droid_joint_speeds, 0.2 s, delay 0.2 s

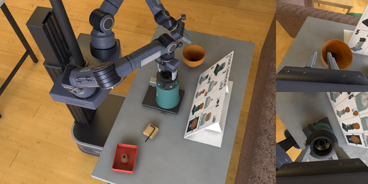R joints 2 46 47 82 132 -83 -12, 493 -41 261, 0 0 -100, 91 -42 0, 73. L joints 60 46 58 118 51 -40 85, 543 309 146, 71 6 -70, 9 -100 0, 32. Torso joints 538. Base. Camera 714 -918 1503, -22 50 -84, 96 28 -9

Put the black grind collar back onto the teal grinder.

[0.01, 0.02, -0.01, 0.02, -0.01, 0.03, 0.01, 0.42, 0.00, 0.00, 0.00, 0.00, 0.00, 0.00, 0.00, 0.71, 0.000, 0.000, 0.000, 0.00]
